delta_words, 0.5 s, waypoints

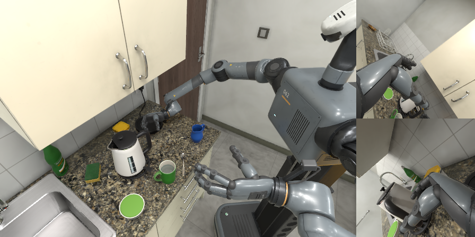R -174 718 749, -25 10 -96, -96 7 25, 53, tips 21 -23 118, 24 48 121, 6 45 116, -13 46 114. L 100 404 304, -56 2 83, 83 -1 56, 96, tips 17 13 122, 29 -106 124, 6 -107 125, -18 -107 121. Camera 872, 0 66 76, 100 0 0

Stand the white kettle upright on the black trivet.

R right 19 up 35 away 33 tipaway 0 close 1t500500500i500500500m500500500r500500500 L right 0
